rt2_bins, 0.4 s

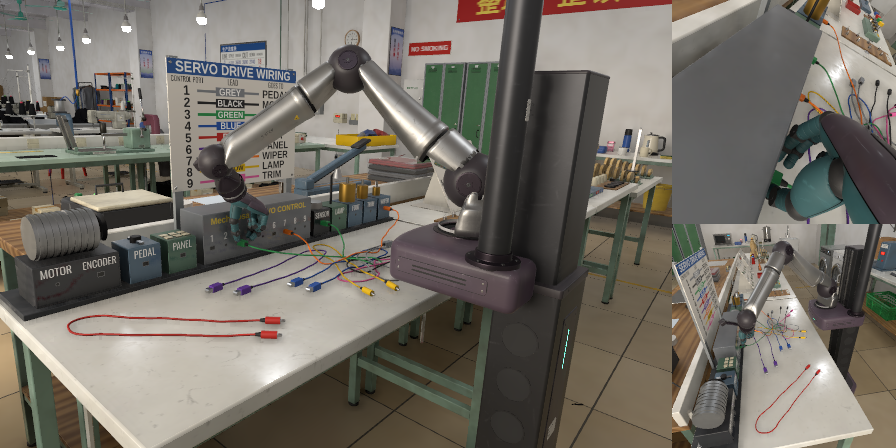R 571 181 73, 20 -1 -98, -2 -100 1, 24, tips 15 27 125, 24 66 126, 6 66 125, -10 40 66, -21 39 60. Base. Camera -344 893 403, 63 -74 -25, -75 -66 4

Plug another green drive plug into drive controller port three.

0 129 128 123 128 128 128 191 128 128 128 128 128 128 128 128 128 128 128 128 128 128 128 128 128 128
